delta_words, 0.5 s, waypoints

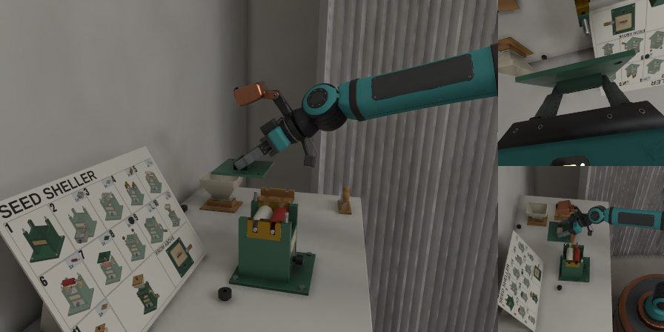R -8 212 866, -79 58 20, -25 0 -97, 72. Camera 446, 0 25 97, 100 -1 0

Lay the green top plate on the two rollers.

R right 57 down 32 near 95 tipaway 0 close 10
